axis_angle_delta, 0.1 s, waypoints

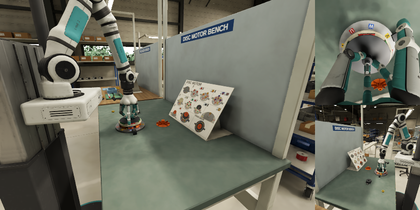R 313 220 65, 0 0 -100, 96 26 0, 22, tips 0 -20 146, 99 -32 140, 11 15 146, -11 15 146, -89 -29 145. Base. Camera 334 -635 389, 17 94 -28, 98 -18 -1

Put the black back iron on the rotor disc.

position: 0.0 0.0 0.1; rotation: -0.66 0.71 -0.24 0.4; gripper: 2.4; thumb: 0.0 -0.1 0.0; index: 0.2 0.0 0.0; middle: 0.0 0.1 0.0; ring: 0.0 0.1 0.0; little: -0.1 0.0 0.0
base: 0.0 0.0 0.0
